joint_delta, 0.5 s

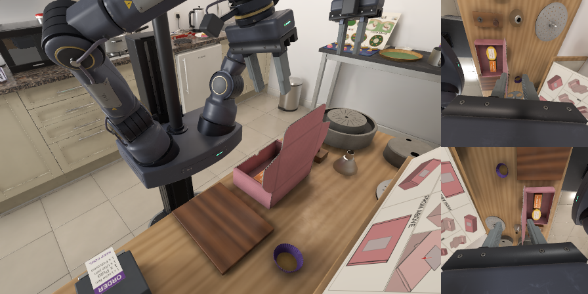R joints -2 30 55 62 -36 95 -49, 475 -38 409, 19 25 -95, -98 -6 -21, 50. L joints 18 9 23 65 -11 95 -87, 455 291 410, 21 -23 -95, 98 6 20, 30. Torso joints 530. Base. Camera 748 -382 586, -63 50 -60, 63 77 -3

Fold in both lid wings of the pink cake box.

R504503509502495501504500 L520502525501495499504500 T454
